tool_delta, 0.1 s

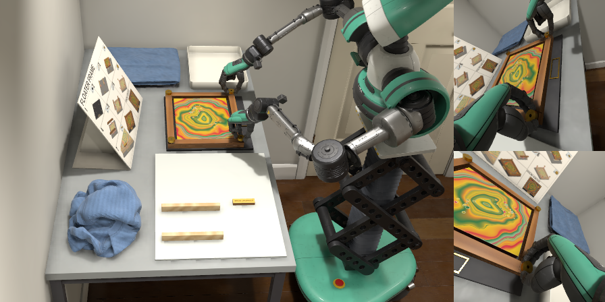R 104 1250 1915, 1 100 -1, -100 1 3, 17, tips 15 30 124, 23 62 125, 6 63 126, -10 40 60, -21 40 55. L 138 1250 1625, 0 100 0, 68 0 -73, 17, tips 16 -31 124, 24 -62 125, 7 -64 125, -10 -41 58, -21 -40 53. Base. Camera 1300, 4 63 78, 100 -7 0

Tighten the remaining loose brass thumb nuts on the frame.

R500500500500499542485t501511497i499494498m500490496r500500499l500500499 L499499499501501542486t500486496i499505498m500507497r500499498l500499498 B500500500
